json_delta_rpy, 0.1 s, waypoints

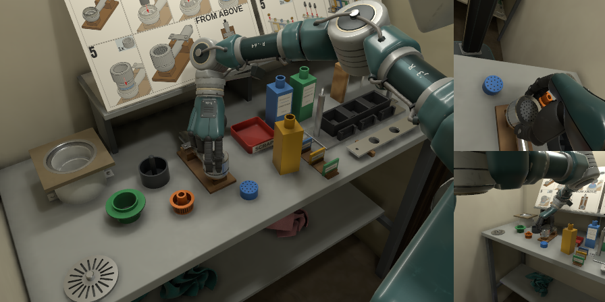R 576 -194 75, -1 2 -100, -61 79 2, 52, tips 17 15 124, 23 81 126, 5 82 125, -9 41 58, -21 40 52. Camera 84 276 680, 53 -54 -66, -73 -68 -3

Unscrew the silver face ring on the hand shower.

{"arm": {"position": {"x": -1.0, "y": 0.3, "z": -0.4}, "rotation": {"roll": 0.0, "pitch": -0.1, "yaw": 40.5}, "grip": 0.38, "thumb": {"thumb_x": -1.8, "thumb_y": 35.1, "thumb_z": -9.7}, "index": {"index_x": -0.7, "index_y": -17.7, "index_z": -3.0}, "middle": {"middle_x": 0.7, "middle_y": -19.7, "middle_z": -5.2}, "ring": {"ring_x": -1.0, "ring_y": 0.4, "ring_z": -1.1}, "little": {"little_x": 0.2, "little_y": 0.2, "little_z": -0.6}}}
